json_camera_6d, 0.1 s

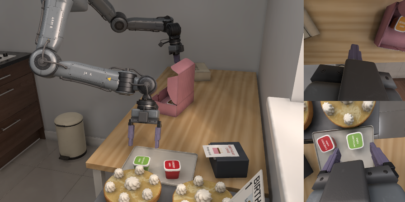R -29 152 1031, -6 100 -2, -98 -6 18, 85. L 154 -216 1724, 15 93 33, -48 36 -80, 0. Base. Camera 648, -2 -92 -39
{"right": {"position": [-0.029, 0.152, 1.031], "rotation": [-0.174, -0.029, -0.984, -0.983, -0.058, 0.175], "gripper": 0.085}, "left": {"position": [0.154, -0.216, 1.724], "rotation": [0.864, 0.037, -0.502, -0.480, 0.358, -0.801], "gripper": 0.000}, "base": [0.000, 0.000, 0.000]}

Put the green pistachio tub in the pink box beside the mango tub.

{"right": {"position": [-0.033, 0.174, 1.030], "rotation": [-0.170, -0.033, -0.985, -0.984, -0.055, 0.172], "gripper": 0.082}, "left": {"position": [0.154, -0.216, 1.724], "rotation": [0.864, 0.039, -0.501, -0.480, 0.359, -0.800], "gripper": 0.000}, "base": [0.000, 0.000, 0.000]}
